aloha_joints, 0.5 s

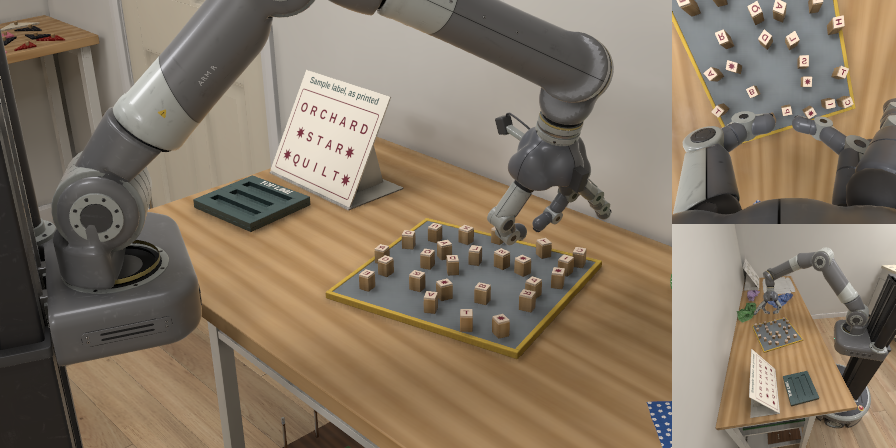R joints 13 37 -4 81 -7 85 -65, 651 -92 120, -6 28 -96, 96 29 2, 20, tips 0 -23 158, 30 124 157, 0 21 160, -30 124 157. Torso joints 679. Base. Camera 45 -1201 748, 24 87 -44, 95 -30 -5
[0.223, 0.641, -0.071, 1.408, -0.120, 1.483, -1.132, 0.13, 0.000, -0.023, 0.158, 0.030, 0.124, 0.157, 0.000, 0.021, 0.160, -0.030, 0.124, 0.157, 0.679, 0.000, 0.000, 0.000]

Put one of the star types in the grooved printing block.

[0.141, 0.734, -0.010, 1.326, -0.293, 1.263, -1.391, 0.14, 0.000, -0.023, 0.158, 0.030, 0.125, 0.157, 0.000, 0.020, 0.160, -0.030, 0.125, 0.157, 0.679, 0.000, 0.000, 0.000]
